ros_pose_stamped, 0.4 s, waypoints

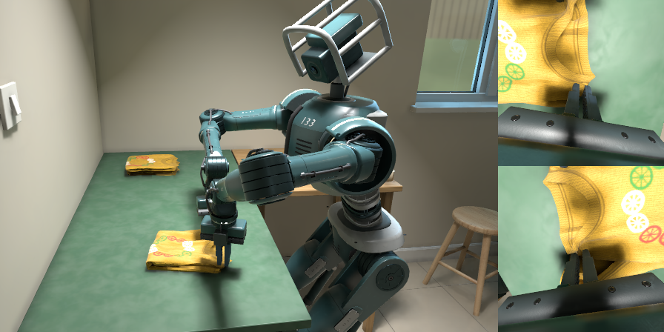R 352 -13 18, 0 10 -99, 100 7 1, 8. L 344 124 20, -1 -11 -99, -95 30 -2, 8. Base. Camera 436 1079 616, -15 -93 -33, -99 15 3
right_pose: {position: {x: 0.3520, y: -0.0132, z: 0.0182}, orientation: {x: -0.682, y: -0.729, z: -0.037, w: 0.035}}
right_gripper: {position: 0.0078}
left_pose: {position: {x: 0.3442, y: 0.1238, z: 0.0203}, orientation: {x: 0.589, y: -0.806, z: 0.042, w: 0.037}}
left_gripper: {position: 0.0081}
base: {forward: 0.0000, left: 0.0000, turn_left: 0.000}

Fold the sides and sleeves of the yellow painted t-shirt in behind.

right_pose: {position: {x: 0.3557, y: -0.0132, z: 0.0167}, orientation: {x: -0.682, y: -0.729, z: -0.042, w: 0.041}}
right_gripper: {position: 0.0084}
left_pose: {position: {x: 0.3466, y: 0.1226, z: 0.0187}, orientation: {x: 0.590, y: -0.805, z: 0.039, w: 0.040}}
left_gripper: {position: 0.0075}
base: {forward: -0.0005, left: 0.0003, turn_left: 0.000}
